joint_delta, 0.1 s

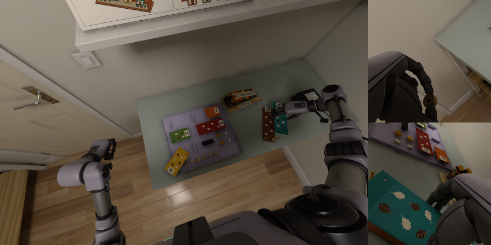R joints 10 65 49 101 -88 -100, 329 -673 92, 0 1 -100, 49 87 1, 70, tips 15 4 125, 24 90 125, 5 90 125, -12 43 55, -28 40 51. L joints -7 17 133 17 -87 4, 410 300 146, 0 0 -100, -99 15 0, 8, tips 15 -29 109, 22 -60 110, 5 -43 68, -12 -41 60, -27 -39 54. Torso joints 557. Base. Head -17 69. Camera 213 -16 784, 34 -11 -93, -29 -96 0

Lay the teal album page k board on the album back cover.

R346559615625601518485t500512500i500493500m500494500r500499501l500500500 L500500500500500500492t501497499i500503498m500500500r500500500l500500500 B500500500 E501500
